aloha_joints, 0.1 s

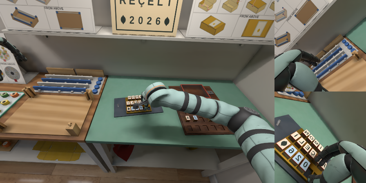R joints 66 47 -54 112 69 -105 103, 559 -108 57, 1 0 -100, 100 1 1, 29, tips 13 18 104, 20 60 105, 6 61 105. L joints 104 94 -61 112 119 -97 75, 523 305 328, 0 0 -100, -100 0 0, 81, tips 13 10 103, 18 -89 104, 3 -90 105. Torso joints 187. Base. Camera 208 -10 509, 70 -11 -70, -13 -99 3
[1.816, 1.642, -1.069, 1.963, 2.071, -1.688, 1.314, 1.00, 0.013, 0.010, 0.103, 0.018, -0.089, 0.104, 0.003, -0.090, 0.105, 1.155, 0.812, -0.937, 1.961, 1.198, -1.828, 1.802, 0.37, 0.013, 0.018, 0.104, 0.020, 0.060, 0.105, 0.006, 0.061, 0.105, 0.187, 0.000, 0.000, 0.000]

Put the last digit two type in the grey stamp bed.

[1.817, 1.642, -1.069, 1.964, 2.071, -1.689, 1.315, 1.00, 0.013, 0.010, 0.103, 0.018, -0.089, 0.104, 0.003, -0.090, 0.105, 1.079, 0.944, -0.897, 2.065, 1.204, -1.792, 1.790, 0.37, 0.013, 0.019, 0.104, 0.020, 0.060, 0.105, 0.005, 0.061, 0.105, 0.187, 0.000, 0.000, 0.000]
